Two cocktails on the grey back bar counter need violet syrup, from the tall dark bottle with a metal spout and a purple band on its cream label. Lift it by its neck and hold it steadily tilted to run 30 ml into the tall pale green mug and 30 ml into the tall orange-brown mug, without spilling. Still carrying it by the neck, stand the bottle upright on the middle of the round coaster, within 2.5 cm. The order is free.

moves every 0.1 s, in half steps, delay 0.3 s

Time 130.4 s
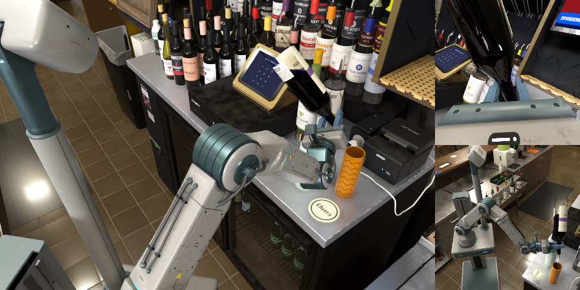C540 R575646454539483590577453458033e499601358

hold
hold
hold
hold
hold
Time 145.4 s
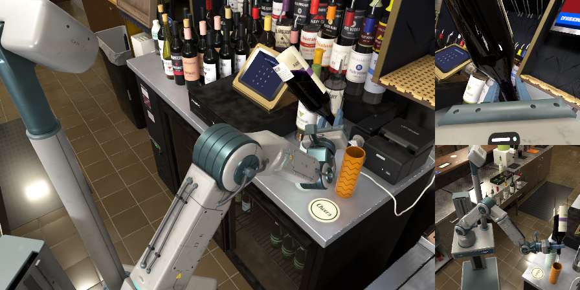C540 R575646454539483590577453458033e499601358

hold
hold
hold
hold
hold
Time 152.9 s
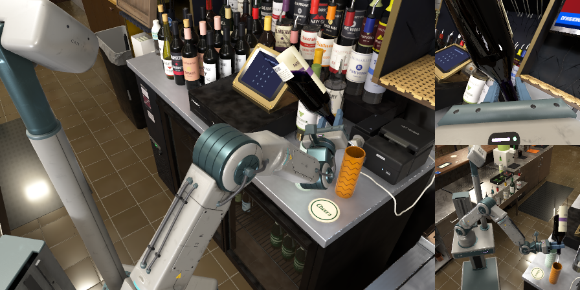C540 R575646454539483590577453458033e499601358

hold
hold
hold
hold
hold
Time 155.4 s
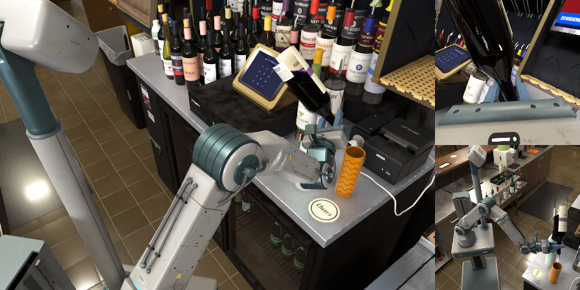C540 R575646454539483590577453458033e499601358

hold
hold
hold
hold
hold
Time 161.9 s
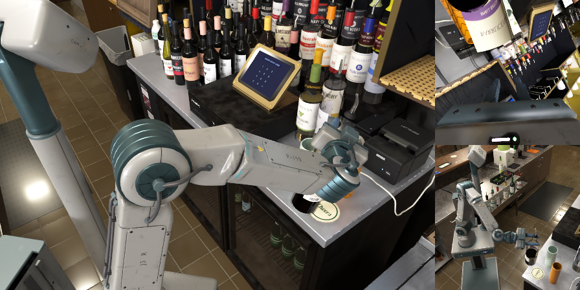C540 R569629415535518592417460539033e473580334

R510502521490500479490
R509506522493500483490
R507508521494498486490
R506512519496500491500
R504512515496500494500e502508523
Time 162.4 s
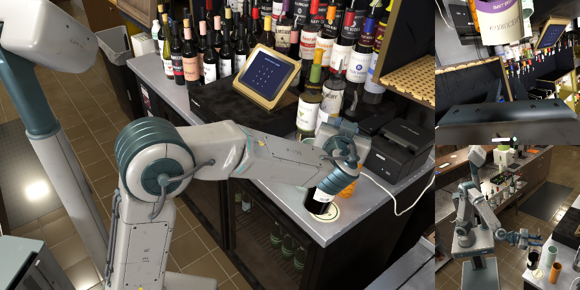C540 R572630419539520590410487542028e474581337

R498506508496500498500e496504516
Re497500505
R497492496
R497492496501500498500
R498494499499500497500
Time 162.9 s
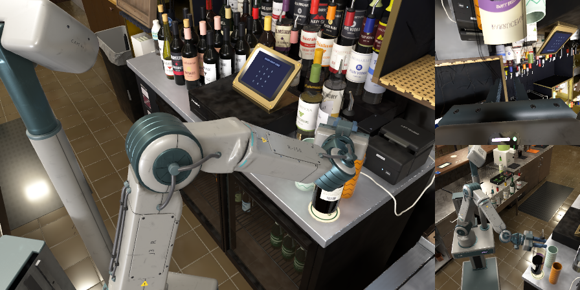C540 R574633424540519589409497542027e476583343

R498496499497500496500
R497494496
hold
hold
R500500500501500498500
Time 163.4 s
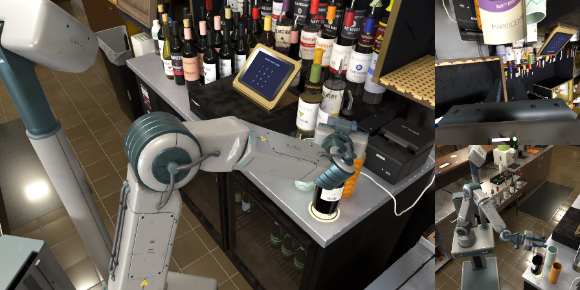C540 R574633424541520589409498542027e476583343

R502508501
R501516503
R498518504500500500500
R497516501
R497514501
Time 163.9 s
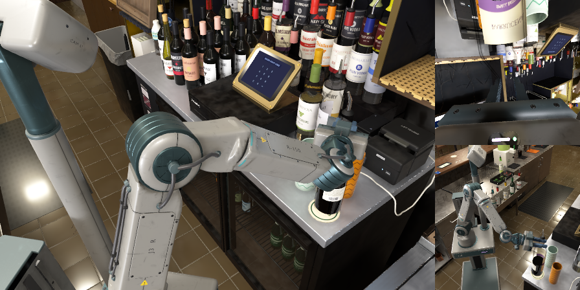C540 R574634424541518589409500542027e476584344

R496512498
R496502498
R496500498
hold
R498500499
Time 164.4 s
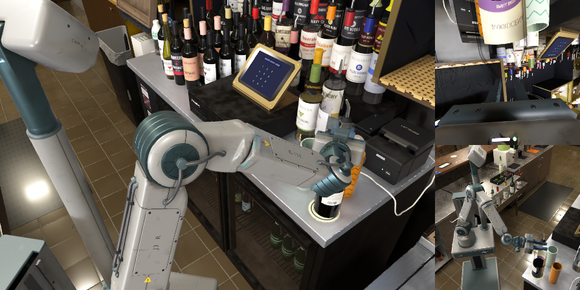C540 R574640425541518589409500542027e478585347

hold
R500504500500500500540
R498504499500500500540
R500504500500500500540
R500500500500500500511
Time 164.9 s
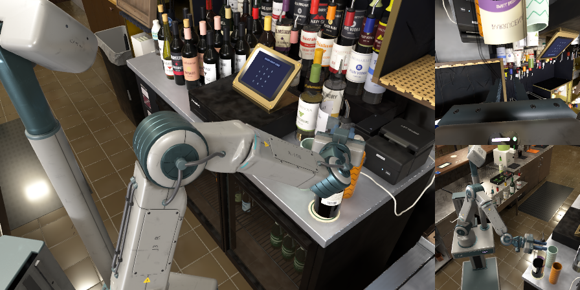C540 R574640425541518589409500542027e478585347

R499500497498500499534
R490498479
R482496460497500501500
R470490434494500504500
R462480419488500505500
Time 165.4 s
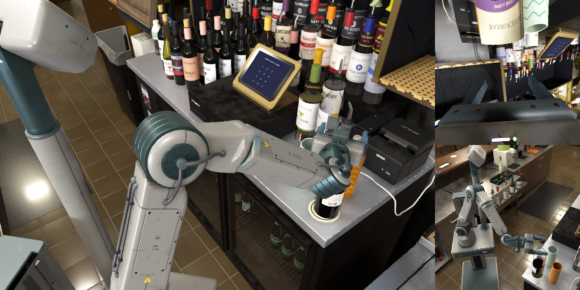C540 R574640425541518589409500542107e478585347

R459466412482500509500
R462456419476500513500
R474458440476500513500
R485468463480500508500
R495484484488500505500
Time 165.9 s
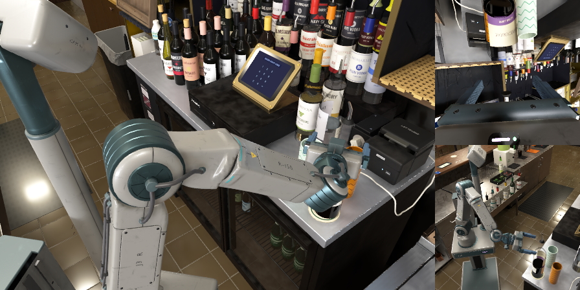C540 R566636409540526588409500542110e470579331

hold
hold
hold
hold
hold
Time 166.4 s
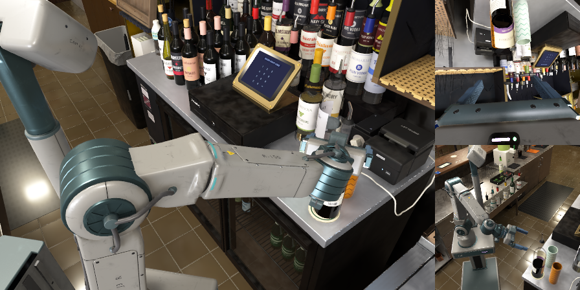C540 R562629399538541583409500542110e463576319

R499502502
R501504503
hold
hold
hold
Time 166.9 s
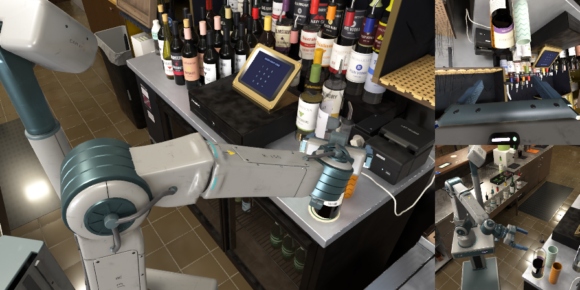C540 R562629400538541583409500542110e463576319

hold
hold
hold
hold
hold
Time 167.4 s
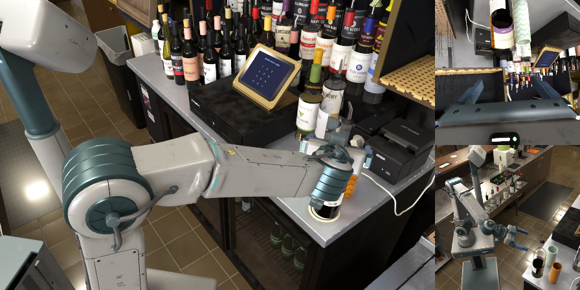C540 R562630400538541583409500542110e463576320

hold
hold
hold
hold
hold
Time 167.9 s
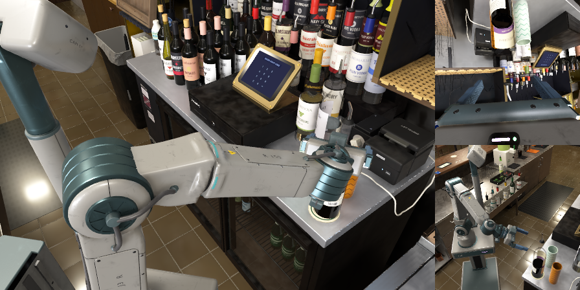C540 R562630400538541583409500542110e463576320

hold
hold
hold
hold
hold
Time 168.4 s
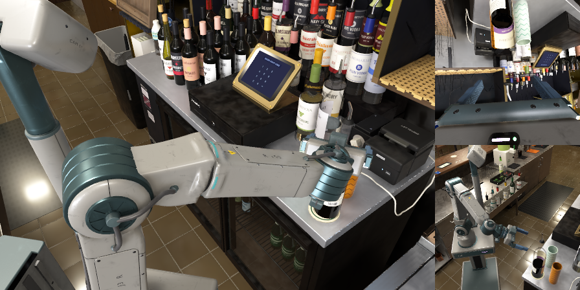C540 R562630400538541583409500542110e463576320

done
